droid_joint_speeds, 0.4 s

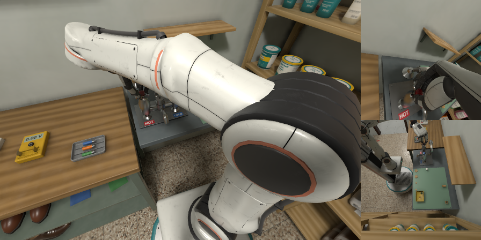R joints -33 -5 103 -68 87 58, 546 146 1029, 7 -6 -100, 76 -65 9, 17, tips 21 46 177, 34 84 178, 8 86 178, -15 61 79, -31 59 72. Torso joints 352. Base. Head -17 49. Camera 15 134 1416, 63 -20 -75, -30 -96 0

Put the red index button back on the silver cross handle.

[0.00, 0.00, 0.00, 0.00, 0.00, 0.00, 0.77, 0.000, -0.014, 0.000, 0.001, 0.025, 0.000, 0.001, 0.020, 0.000, 0.001, -0.004, 0.014, -0.002, -0.004, 0.010, 0.000, 0.000, 0.000, 0.000, 0.00, 0.00]
